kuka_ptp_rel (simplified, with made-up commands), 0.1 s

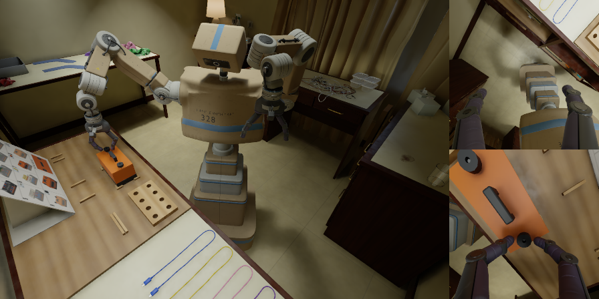R joints 1 136 -11 117 -54 34 -161, 277 -506 921, -1 0 -100, 26 -96 0, 33, tips 0 -25 146, 0 24 147. L joints 160 2 -132 77 -84 71 -129, 371 173 1113, 0 0 -100, 0 -100 0, 126, tips 0 75 146, 0 -74 147. Torso joints 381. Base. Camera 995 81 1556, -77 -6 -64, -9 100 2

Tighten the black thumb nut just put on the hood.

R: GRIP(24.1)
R: SET_thumb({thumb_x 0.0, thumb_y 2.6, thumb_z 0.0})
R: SET_index({index_x 0.0, index_y -2.6, index_z 0.0})
